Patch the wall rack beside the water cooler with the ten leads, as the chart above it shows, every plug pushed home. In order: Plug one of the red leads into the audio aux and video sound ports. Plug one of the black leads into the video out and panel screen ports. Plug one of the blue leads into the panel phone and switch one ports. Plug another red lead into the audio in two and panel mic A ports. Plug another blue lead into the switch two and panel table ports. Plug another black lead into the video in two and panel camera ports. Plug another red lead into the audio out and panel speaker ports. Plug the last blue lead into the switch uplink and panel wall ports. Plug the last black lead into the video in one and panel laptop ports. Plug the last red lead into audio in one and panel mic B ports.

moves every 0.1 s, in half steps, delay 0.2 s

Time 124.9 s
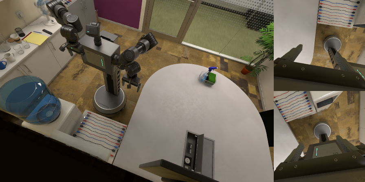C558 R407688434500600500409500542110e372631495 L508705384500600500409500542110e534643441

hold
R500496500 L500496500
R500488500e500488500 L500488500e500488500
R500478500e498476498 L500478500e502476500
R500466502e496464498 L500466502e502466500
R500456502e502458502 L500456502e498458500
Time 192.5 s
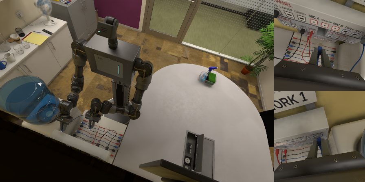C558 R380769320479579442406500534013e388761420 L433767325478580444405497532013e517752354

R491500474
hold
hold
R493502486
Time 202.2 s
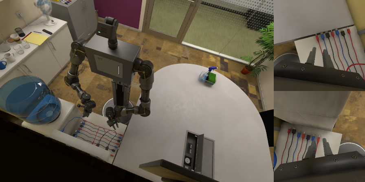C558 R398818368454588491493506600023e374760431 L483822338530586459426494433023e542759365

R504540486507530513500 L523530475499464490500
R502538487507528514500 L522528479499466490500
R502534487507526513500 L519524483499470492500
R502528489505522509500 L514520486500476494500
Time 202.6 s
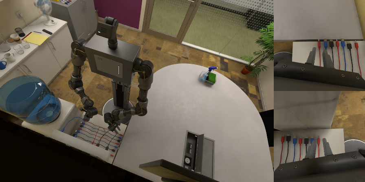C558 R399827365447584507517502599023e384761422 L488829332547582467446497416023e534760366

R502522493505516507500 L511516490500480494500
R501514496502510506500 L508510493501486496500
R499506498
hold
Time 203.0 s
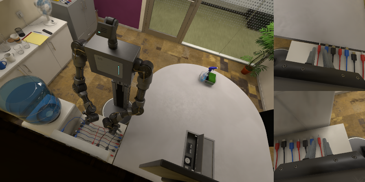C558 R399833363443579520532500595023e395760414 L492834329556579477463499407023e527760368

hold
hold
R492510503 L509510497
R486520507 L516520497500498500500
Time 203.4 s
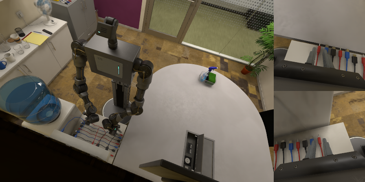C558 R399834362442579521534500594023e396760413 L492834329558579479465500406023e526760368

R487524507500502500500 L514526497
R494524502 L506524500
R498522501 L502520499
R500518500 L500518500
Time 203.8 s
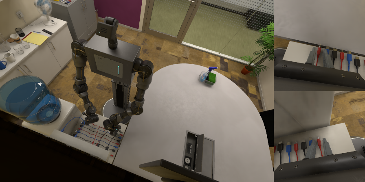C558 R397837363442579521534500594023e396760414 L494838328558579479466500406023e525761369

R502510499
hold
L500500500
hold
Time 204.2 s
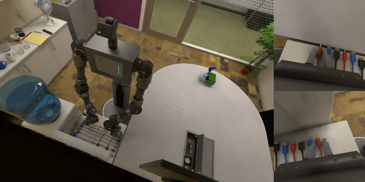C558 R397841363442579521535500594023e399760413 L495841328558579479466500406023e523761370

R501500502500500500477 L500500500500500500477
hold
hold
hold
hold
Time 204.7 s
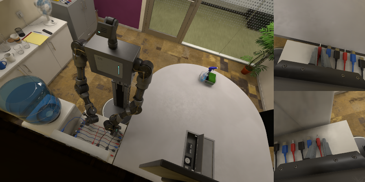C558 R397841363442579521535500594014e399760413 L495841328558579479466500406011e523761370

hold
R501492502500496500500 L499494504501504502500
R505480509499490498500 L500482513501512504500
R512470515499484496500 L503468520504518505500
R516462520499480496500 L502460525505522507500
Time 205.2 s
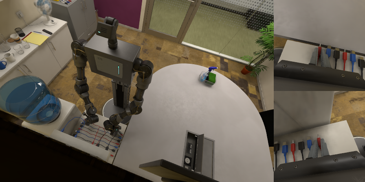C558 R397841363442579521534500594011e398761413 L494841328557579479465500406011e524761370

R516458520497478497500 L501456525505526507500
R516460515496476495500 L500452523505530507500
R518462508495474493500 L496446518503534509500
R520464503494470494500 L492440513501536510500
